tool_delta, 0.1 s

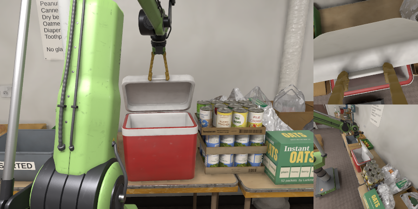R 7 188 1131, -1 96 28, 100 0 4, 69. Camera 1412, 0 28 96, 100 2 0

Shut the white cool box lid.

R478502509500499500481
